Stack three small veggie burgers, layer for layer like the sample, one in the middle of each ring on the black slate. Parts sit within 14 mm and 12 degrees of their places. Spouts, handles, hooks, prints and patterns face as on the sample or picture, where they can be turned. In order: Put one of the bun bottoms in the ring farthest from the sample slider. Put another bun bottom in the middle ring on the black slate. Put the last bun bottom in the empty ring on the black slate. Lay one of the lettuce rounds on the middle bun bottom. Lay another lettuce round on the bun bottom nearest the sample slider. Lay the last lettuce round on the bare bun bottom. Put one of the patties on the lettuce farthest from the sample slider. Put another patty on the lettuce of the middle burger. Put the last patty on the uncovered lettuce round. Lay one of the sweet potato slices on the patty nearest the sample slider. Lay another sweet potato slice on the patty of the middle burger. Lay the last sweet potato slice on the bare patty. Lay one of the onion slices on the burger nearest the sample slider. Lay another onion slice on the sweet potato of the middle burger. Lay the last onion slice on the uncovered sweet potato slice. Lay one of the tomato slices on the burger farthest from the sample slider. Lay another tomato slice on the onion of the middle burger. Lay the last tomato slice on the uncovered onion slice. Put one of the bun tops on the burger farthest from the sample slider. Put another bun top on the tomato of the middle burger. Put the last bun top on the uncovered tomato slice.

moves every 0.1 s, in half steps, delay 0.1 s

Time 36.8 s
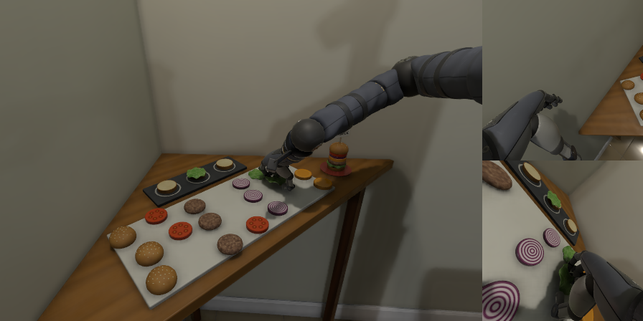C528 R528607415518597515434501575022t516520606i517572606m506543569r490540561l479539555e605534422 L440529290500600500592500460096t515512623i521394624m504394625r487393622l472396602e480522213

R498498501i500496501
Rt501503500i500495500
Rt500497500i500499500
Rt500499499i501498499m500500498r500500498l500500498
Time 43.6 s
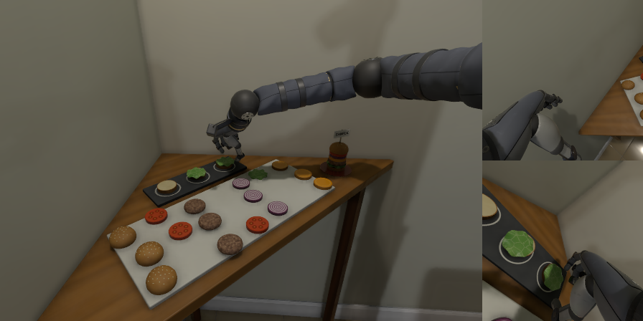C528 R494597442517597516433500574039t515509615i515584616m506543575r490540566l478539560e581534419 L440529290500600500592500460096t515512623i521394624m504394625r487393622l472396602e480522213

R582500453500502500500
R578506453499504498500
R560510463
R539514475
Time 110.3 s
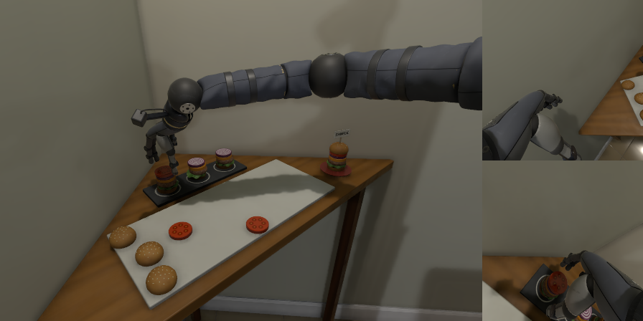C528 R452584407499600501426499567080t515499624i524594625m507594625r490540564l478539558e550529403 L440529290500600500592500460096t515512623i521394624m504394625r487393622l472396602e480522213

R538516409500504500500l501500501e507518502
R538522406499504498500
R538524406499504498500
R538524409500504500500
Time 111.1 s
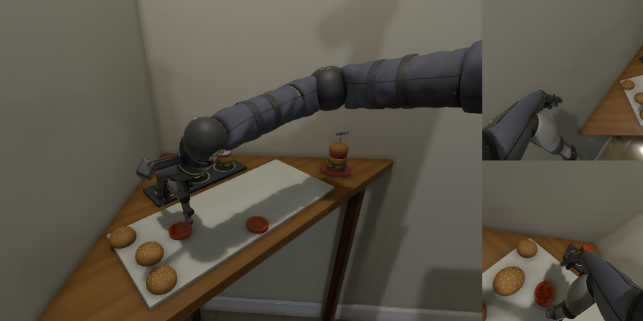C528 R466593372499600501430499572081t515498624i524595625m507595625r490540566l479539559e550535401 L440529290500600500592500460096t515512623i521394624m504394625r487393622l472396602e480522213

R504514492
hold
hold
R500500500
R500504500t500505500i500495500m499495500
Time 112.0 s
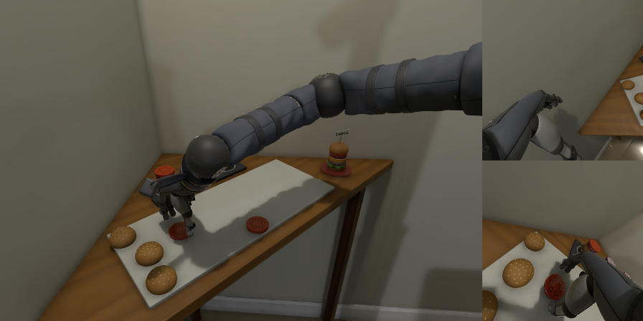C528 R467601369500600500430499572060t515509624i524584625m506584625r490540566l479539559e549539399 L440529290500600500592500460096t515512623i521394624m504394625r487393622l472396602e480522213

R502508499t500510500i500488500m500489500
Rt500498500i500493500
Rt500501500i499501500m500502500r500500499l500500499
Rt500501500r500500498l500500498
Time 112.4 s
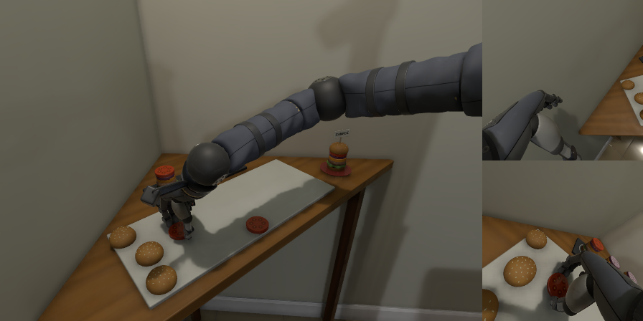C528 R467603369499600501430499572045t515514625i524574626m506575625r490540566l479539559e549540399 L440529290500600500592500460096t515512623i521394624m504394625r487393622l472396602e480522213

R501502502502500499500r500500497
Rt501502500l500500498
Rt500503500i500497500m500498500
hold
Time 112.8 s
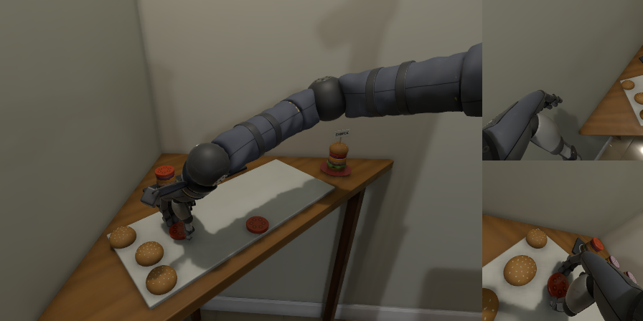C528 R467603369500600501430499572048t515514625i523577626m506578625r490540563l479539557e549540399 L440529290500600500592500460096t515512623i521394624m504394625r487393622l472396602e480522213

R500500500
R498492501
R499482506
R501470520t500504499m500498499
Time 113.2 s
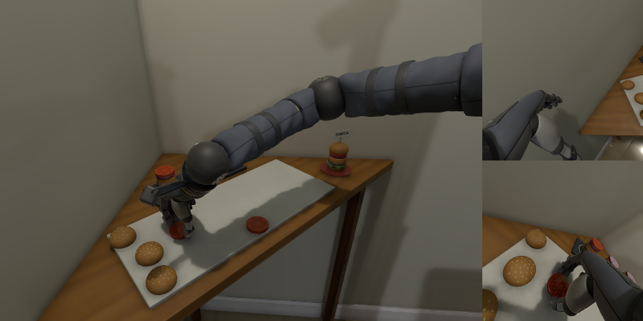C528 R467602369500600501430499572046t515514625i524575626m506576625r490540563l479539557e549540399 L440529290500600500592500460096t515512623i521394624m504394625r487393622l472396602e480522213

R501464537
R501464563
R501468586i500497499m500498500
R501472601
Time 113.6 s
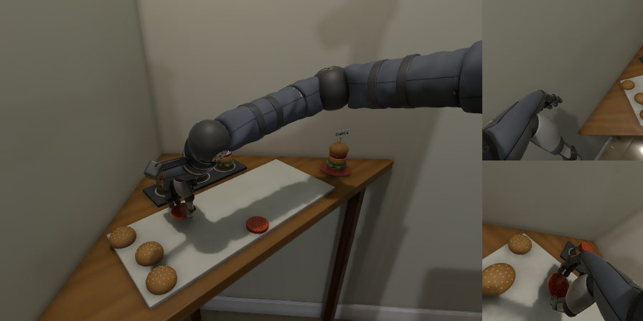C528 R468595379500600501430499572045t515515624i524575626m506576625r490540563l479539557e552536403 L440529290500600500592500460096t515512623i521394624m504394625r487393622l472396602e480522213

R502476606
R504476604
R504476604
R502478606
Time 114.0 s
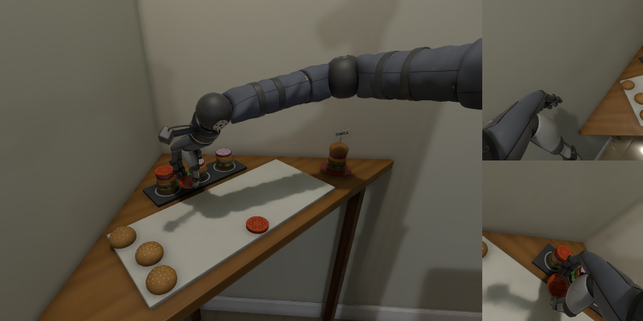C528 R468590399500600501430499572044t515515624i524574625m506575625r490540563l479539557e561531411 L440529290500600500592500460096t515512623i521394624m504394625r487393622l472396602e480522213

R502480603
R502486593
R502496577
R502508547
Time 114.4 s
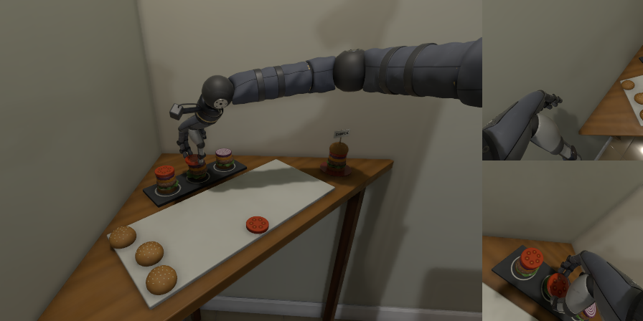C528 R468586424500600501430499572044t515515624i524574625m506575625r490540563l479539557e566528414 L440529290500600500592500460096t515512623i521394624m504394625r487393622l472396602e480522213

R502516522
R501512507
hold
hold
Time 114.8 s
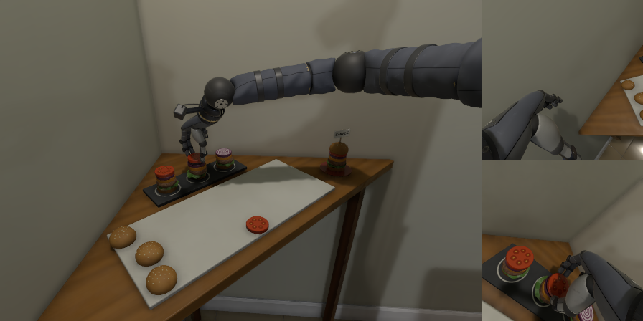C528 R469588429500600501430499572044t515515624i524574625m506575625r490540563l479539557e567529414 L440529290500600500592500460096t515512623i521394624m504394625r487393622l472396602e480522213

R500500497
Ri500499500
R500504500t500501500m500499500
R500508500t500499500i500501500m500501500
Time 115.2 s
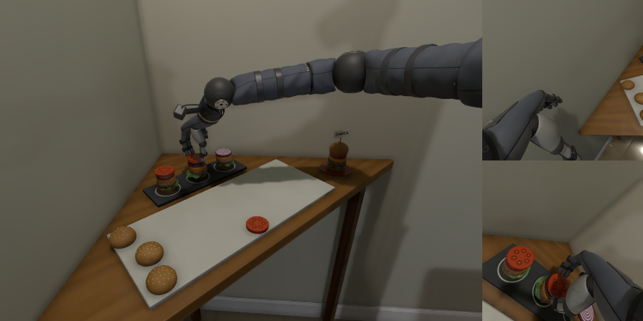C528 R469589428500600501430499572044t515515624i524574625m506575625r490540563l479539557e566529414 L440529290500600500592500460096t515512623i521394624m504394625r487393622l472396602e480522213

Rt500497500i500502500m500503500
Rt500496500i500504500m500504500
R500492500t500495500i500505500m500505500
R502484496t500489500i500513500m500513500r500500501l500500501
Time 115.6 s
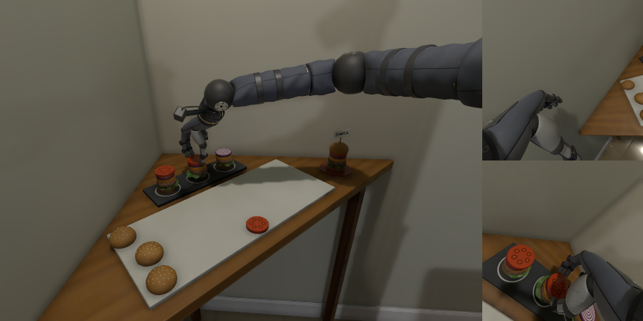C528 R469590428500600501430499572050t515512624i524577625m506578625r490540563l479539557e566530414 L440529290500600500592500460096t515512623i521394624m504394625r487393622l472396602e480522213

R513476484500502500500t500486500i500517500m500517500r500500502l500500502
R525476467t500489500m500513500
R540486448500504500500t500495500i500507500r500500502l500500502
R553500432500506500500
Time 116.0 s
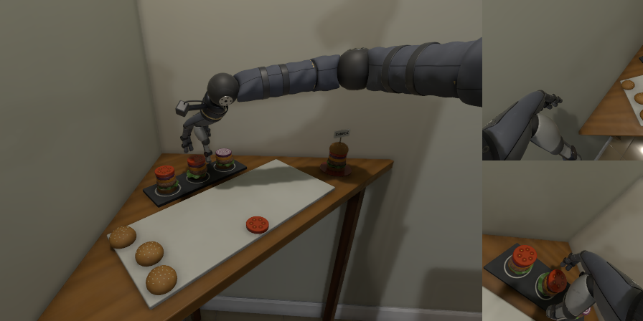C528 R472585423500600501431499572080t515499624i524594625m506595625r490540565l479539558e569528416 L440529290500600500592500460096t515512623i521394624m504394625r487393622l472396602e480522213

R560510424499506498500
R560516422499504498500
R560516422499506498500
R561516419499506498500
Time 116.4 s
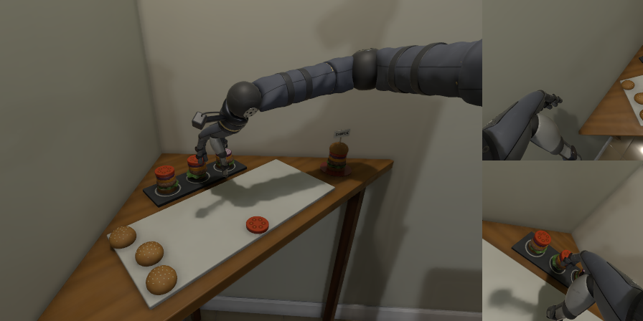C528 R485587407499600501434499575082t515498624i524595625m506595625r490540566l478539559e576529418 L440529290500600500592500460096t515512623i521394624m504394625r487393622l472396602e480522213

R562516420499506498500
R560518422500506500500
R559518420500506500500
R558516421499504498500
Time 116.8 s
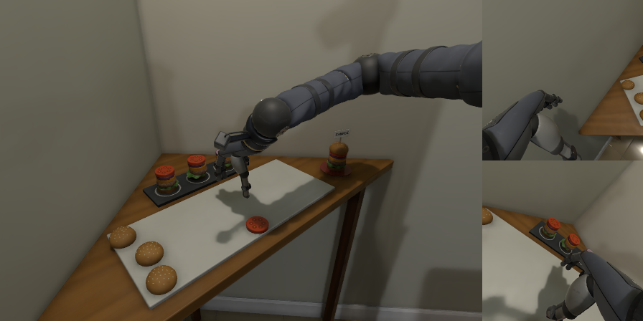C528 R498590389499600501438498578082t515498624i524595625m506595625r490540566l478539559e578532419 L440529290500600500592500460096t515512623i521394624m504394625r487393622l472396602e480522213

R554516429499504498500
R545518441499504498500
R532520460
R517518476
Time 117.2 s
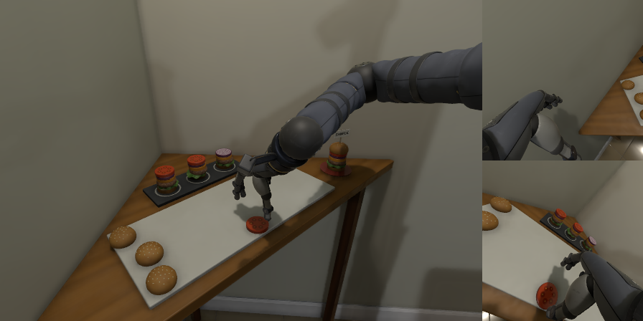C528 R509594375499600501440499580082t515498624i524595625m506595625r490540566l478539559e576536417 L440529290500600500592500460096t515512623i521394624m504394625r487393622l472396602e480522213

hold
R500502497500502500500
R500500500
hold
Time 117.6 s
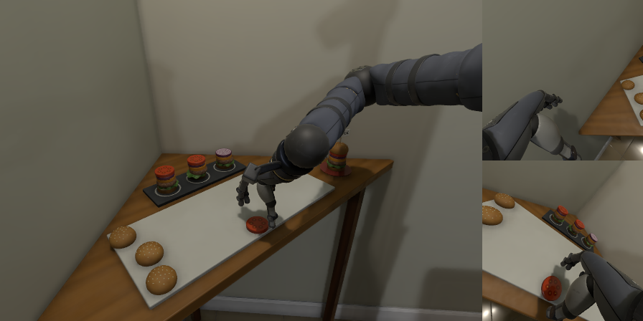C528 R511596373499600501441499581082t515498624i524595625m506595625r490540566l478539559e575538416 L440529290500600500592500460096t515512623i521394624m504394625r487393622l472396602e480522213

R500504500t500506500i500496500m500496500
R501522502500498500500t500513500i500488500m500488500
R501540502t500513500m500488500
R501536502t500513500i500489500m500488500
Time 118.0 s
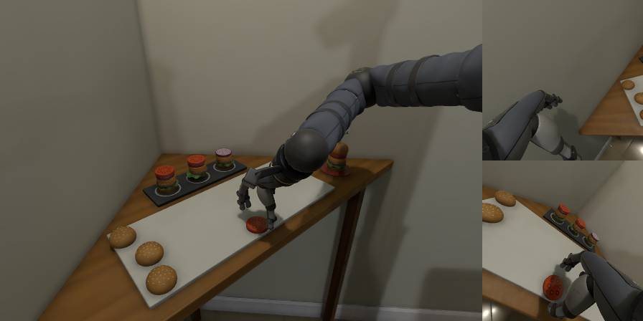C528 R511599373500600501441499580065t515507624i524587626m506587625r490540566l478539559e575539416 L440529290500600500592500460096t515512623i521394624m504394625r487393622l472396602e480522213

R500520500t500511500i500488500m500488500
R500508500t500510500i500488500m500488500
Rt500496500i500488500
Rt501501500i499501500m500500499r500500499l501500499
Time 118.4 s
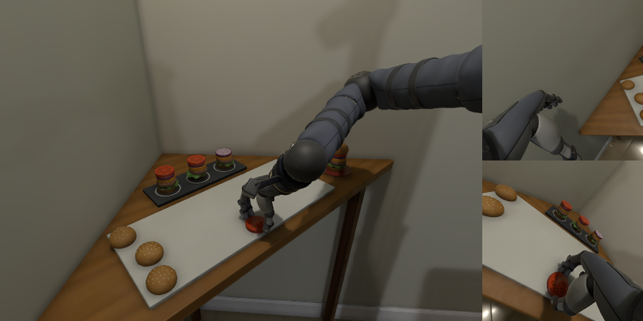C528 R511603373499600501440499580045t514515624i524576626m506576626r490540566l478539559e575541415 L440529290500600500592500460096t515512623i521394624m504394625r487393622l472396602e480522213

Rt501502500r500501498l501500498
hold
Rr500500498l500500498
hold
hold
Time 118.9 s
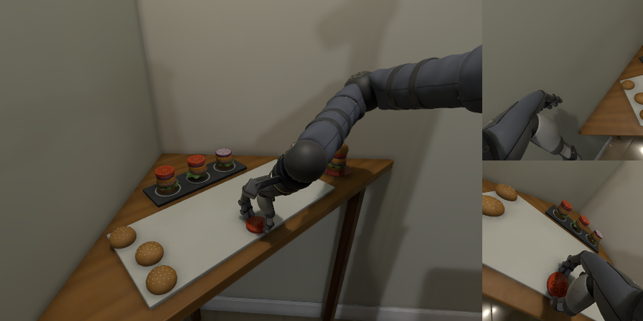C528 R511603373500600501440499580047t515515624i523578626m506577625r491540563l479539557e575541415 L440529290500600500592500460096t515512623i521394624m504394625r487393622l472396602e480522213

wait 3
R500492503
R498482504
R494472515t500503500i500498500m500497500r499501499
R489468532
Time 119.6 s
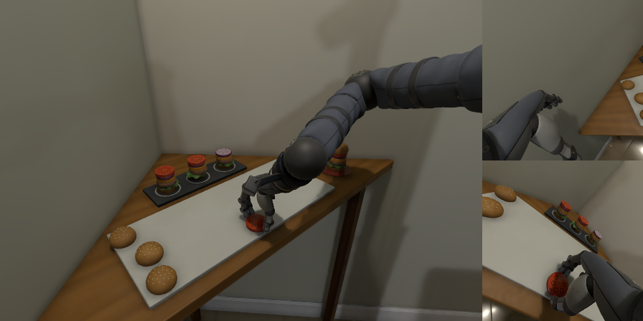C528 R511601374500600501441499580047t515515624i523578626m506577625r491540563l479539557e576540416 L440529290500600500592500460096t515512623i521394624m504394625r487393622l472396602e480522213

R482468555i500497500
R477472574t500503500
R472478586t500504500
R470482590
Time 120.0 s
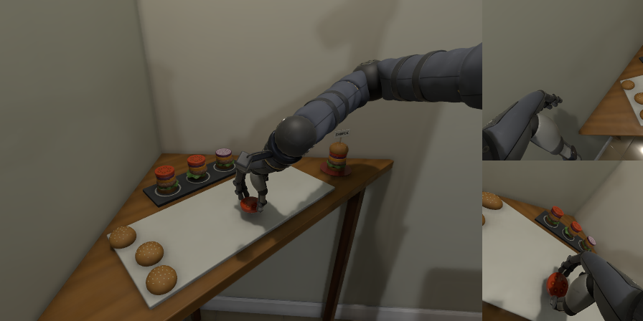C528 R507595385500600501441499580045t515516625i523576626m506576625r490541562l479539557e581534419 L440529290500600500592500460096t515512623i521394624m504394625r487393622l472396602e480522213

R470482590500500500500
R471484589i500498499
R471484589
R471482592
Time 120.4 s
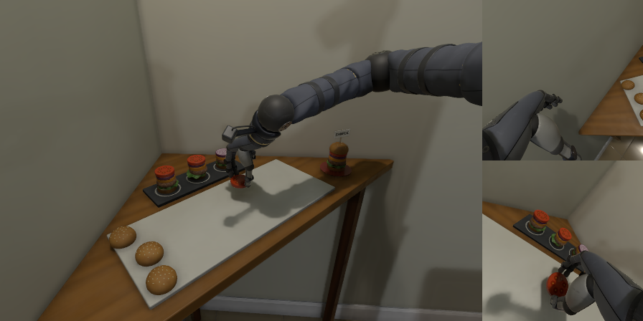C528 R501592402500600500441500580044t515516625i523576626m506576625r490541562l479539557e587530421 L440529290500600500592500460096t515512623i521394624m504394625r487393622l472396602e480522213

R471482592
R470484590
R470484590
R470484588
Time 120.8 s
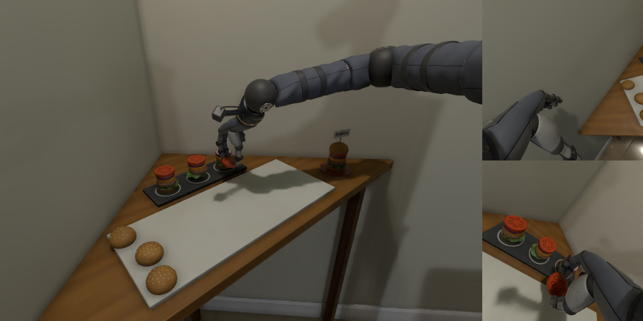C528 R494588425500600500440500580044t515516625i523576625m506576625r490541562l479539557e587528422 L440529290500600500592500460096t515512623i521394624m504394625r487393622l472396602e480522213

R475492578
R480502565
R487512538
R495518517
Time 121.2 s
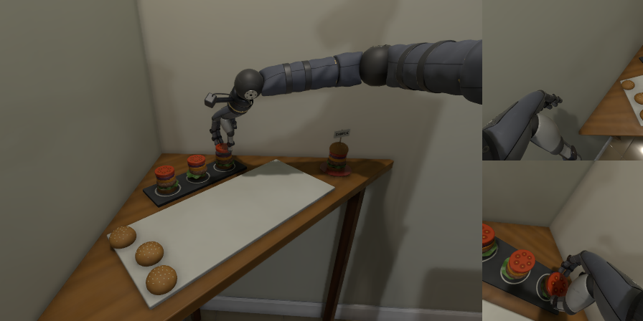C528 R489586441500600500441500580044t515516625i523576625m506575625r490541562l479539557e584527421 L440529290500600500592500460096t515512623i521394624m504394625r487393622l472396602e480522213

R499512506
hold
hold
hold
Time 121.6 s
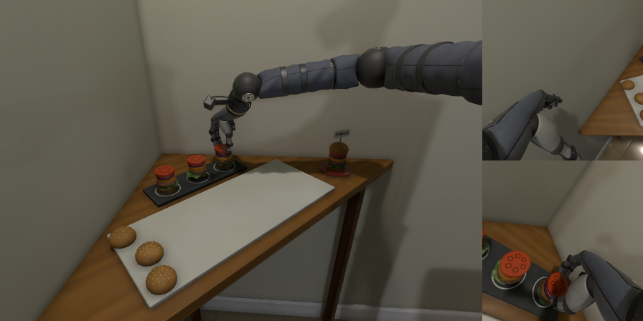C528 R487588445500600501440499580044t515517625i523575625m506575625r490541562l479539557e583528421 L440529290500600500592500460096t515512623i521394624m504394625r487393622l472396602e480522213

R500506500t500502500i500499500
R500510500t500499500i500501500m500501500
Rt500498500i500502500m500502500
R500500500t500497500i500503500m500503500
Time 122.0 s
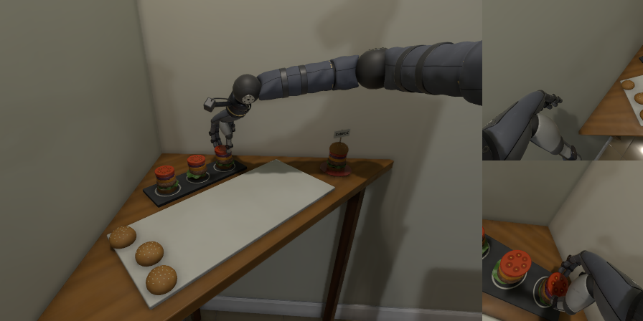C528 R487590445500600501441499580045t515516625i523576625m506576625r490541562l479539557e582529421 L440529290500600500592500460096t515512623i521394624m504394625r487393622l472396602e480522213

R500492500t500496500i500504500m500504500
R499482496t500493500i500508500m500508500r500500501l500500501
R492468486t500486500i500515500m500515500r500500502l500500502
R482460471t500485499i500515500m500516500
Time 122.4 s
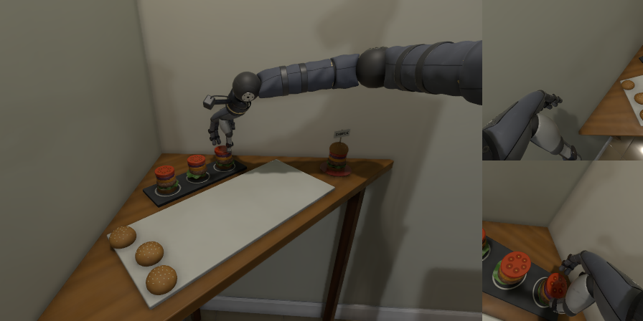C528 R487587444500600501441499580057t515510625i523583625m506583625r490541563l478539557e582528421 L440529290500600500592500460096t515512623i521394624m504394625r487393622l472396602e480522213

R465470443r500500502
R453486422i500504500l501500501
R444500409t500498500
R442508408i500501500r500499501
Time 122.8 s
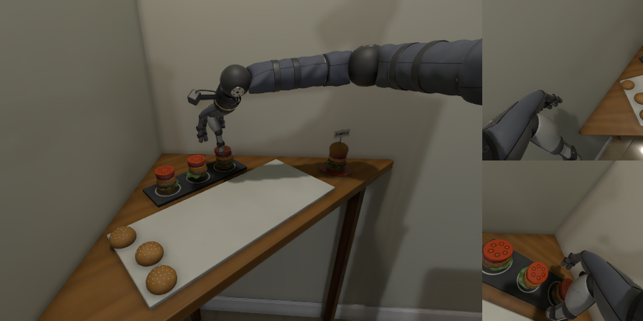C528 R479582431500600501441499580084t515497624i524596625m506596625r490541565l479539559e576527419 L440529290500600500592500460096t515512623i521394624m504394625r487393622l472396602e480522213

R444510407
R444510407
R444510407
R444510407
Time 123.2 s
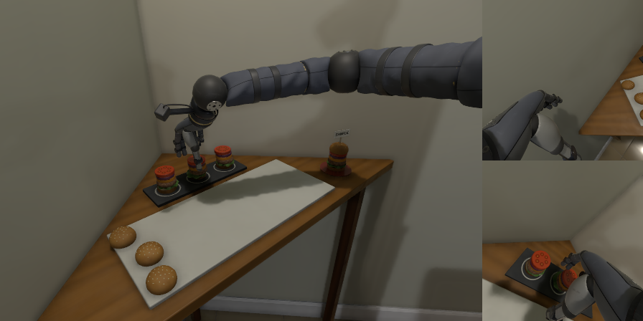C528 R466584410500600501441499580085t515497624i524597625m506597625r490540566l479539559e561529412 L440529290500600500592500460096t515512623i521394624m504394625r487393622l472396602e480522213

R444508407
R444508407
R442508408
R444510407
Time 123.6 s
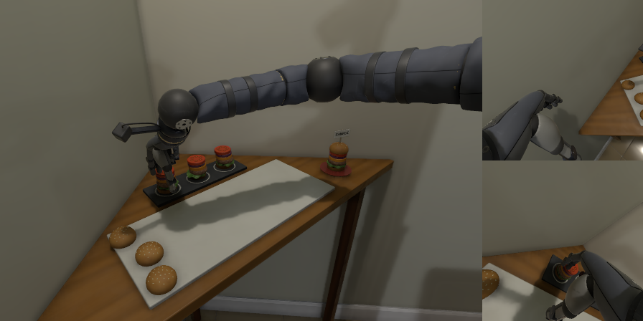C528 R455586392500600501441499580085t515497624i524597625m506597625r490540566l479539559e546530399 L440529290500600500592500460096t515512623i521394624m504394625r487393622l472396602e480522213

R444510407
R445514408
R453522422
R463532440
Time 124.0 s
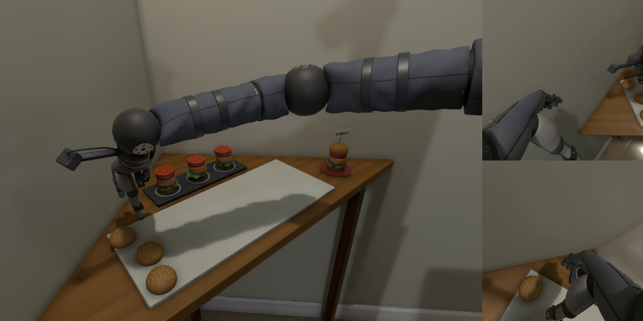C528 R443588372500600501441500580085t515497624i524597625m506597625r490540566l479539559e533531381 L440529290500600500592500460096t515512623i521394624m504394625r487393622l472396602e480522213

R478536466
R492530486
R499518498
hold
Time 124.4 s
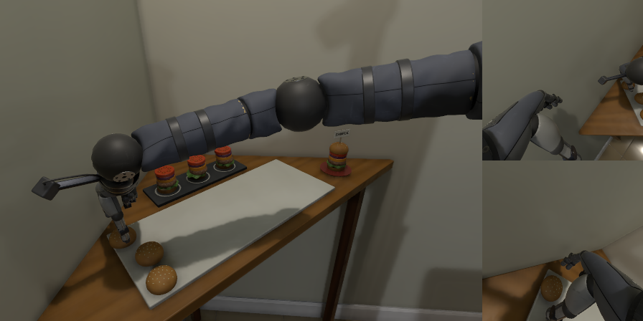C528 R437596363500600501441499580085t515497624i524597625m506597625r490540566l479539559e528534369 L440529290500600500592500460096t515512623i521394624m504394625r487393622l472396602e480522213

hold
hold
R500520500t500509500i500491500m500492500
R500538503t500513500i500488500m500488500
R501534502t500512500i500488500m500488500
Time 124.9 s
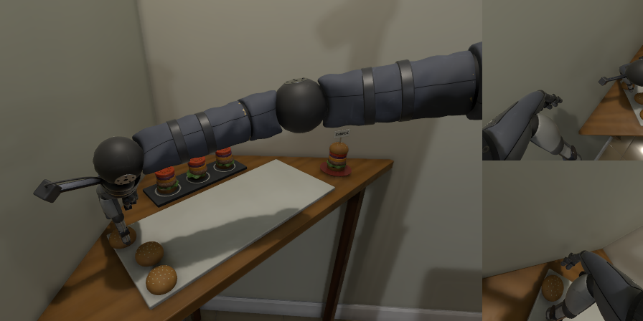C528 R437598363500600501441499580081t515498624i524594625m506595625r490540566l479539559e528536368 L440529290500600500592500460096t515512623i521394624m504394625r487393622l472396602e480522213

R500518500t500511500i500488500m500488500
R500508500t500511500i500488500m500488500
Rt500511500i500488500m500488500
Rt500499500i500498500m500495500
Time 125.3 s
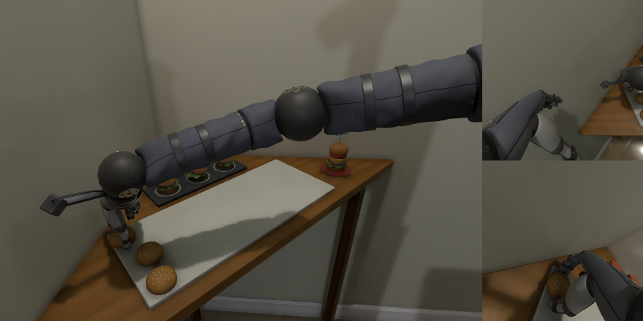C528 R437603363500600501441499580050t515513624i524578625m506579626r490540566l479539559e528538367 L440529290500600500592500460096t515512623i521394624m504394625r487393622l472396602e480522213

Rt501501500i500501500m500501499r500500499l500500499
Rr500501498
Rt500505499i500498499m500499499l500500498
Rr500501498
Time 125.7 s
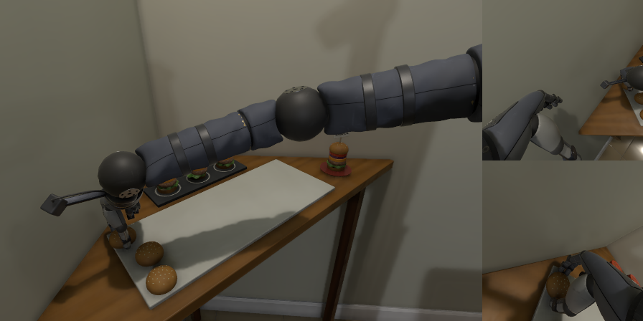C528 R437603363500600501441499580049t515513625i524577626m506578625r490540564l479539558e528538367 L440529290500600500592500460096t515512623i521394624m504394625r487393622l472396602e480522213

Rt500503500m500497500
R500498500i500498500
R500490500r500500499
R501482502t500504500
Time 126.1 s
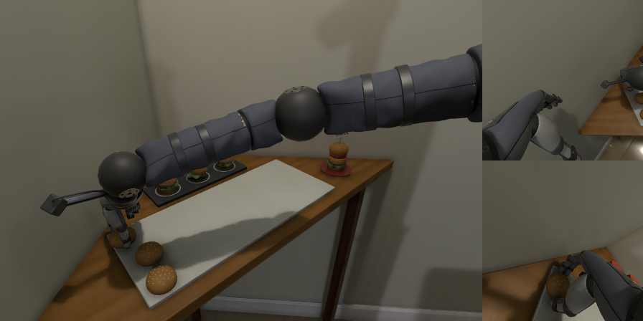C528 R437603363500600501441499580048t515513624i524576625m506576625r490541563l479539557e528538367 L440529290500600500592500460096t515512623i521394624m504394625r487393622l472396602e480522213

R504470515
R508462529
R514460550
R519464569
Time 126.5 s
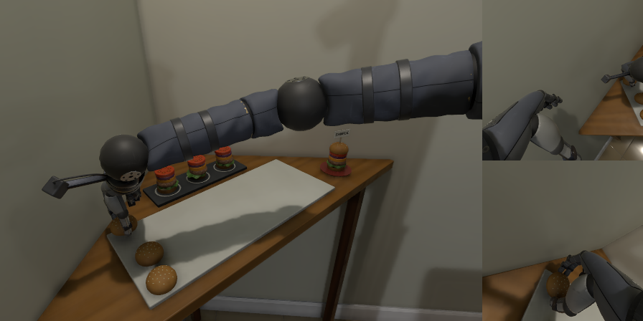C528 R438597366500600501440499580047t515514625i524576625m506576625r490541563l479539557e529535371 L440529290500600500592500460096t515512623i521394624m504394625r487393622l472396602e480522213

R522468582
R523470587
R524470588
R524470588e534492552
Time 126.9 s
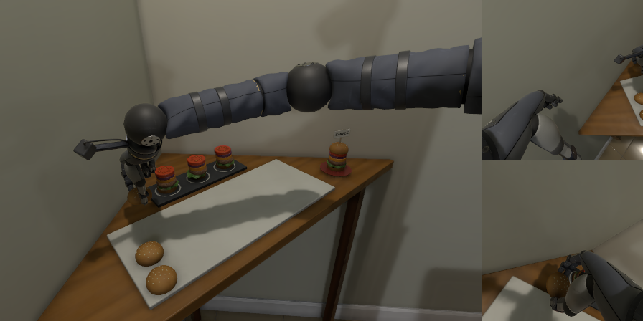C528 R442590383500600501441499580047t515514625i524576625m506576625r490541563l479539557e535531385 L440529290500600500592500460096t515512623i521394624m504394625r487393622l472396602e480522213

R522472589
R524478588
R521484578
R517498563
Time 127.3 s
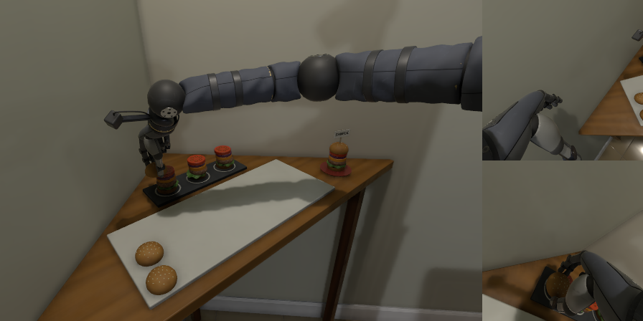C528 R448583405500600501441499580046t515514625i524575625m506576625r490541563l479539557e542529396 L440529290500600500592500460096t515512623i521394624m504394625r487393622l472396602e480522213

R510512538
R504520515
R501514502
R500504500
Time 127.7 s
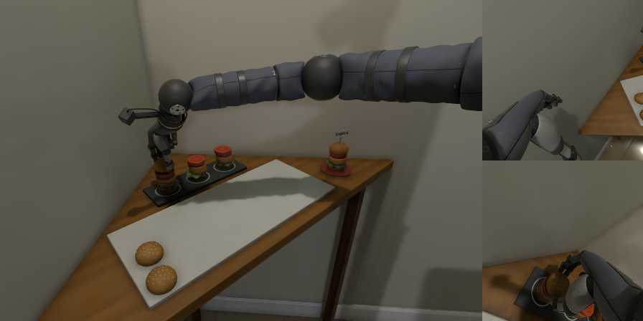C528 R450586412500600501440500580046t515514625i524575625m506576625r490541563l479539557e546529399 L440529290500600500592500460096t515512623i521394624m504394625r487393622l472396602e480522213

hold
hold
R500504500t500502500
R500508500t500499500i500501500m500501500
R500506500t500498500i500502500m500502500
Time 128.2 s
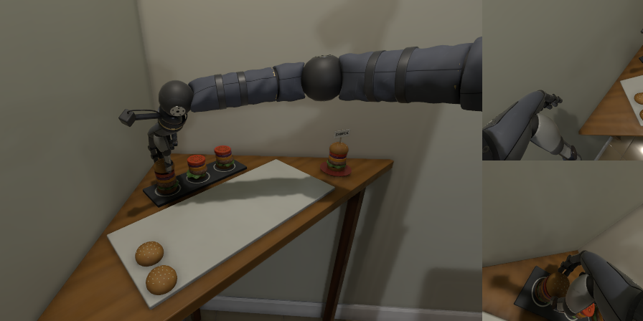C528 R450586412500600501441499580046t515515625i524575625m506576625r490541563l479539557e545529399 L440529290500600500592500460096t515512623i521394624m504394625r487393622l472396602e480522213

R500500500t500497500i500503500m500503500
R500492500t500496500i500504500m500504500
R502482499t500491500i500510500m500510500r500500501l500500501
R502466493500498500500t500484500i500518500m500517500r500500502l500500502
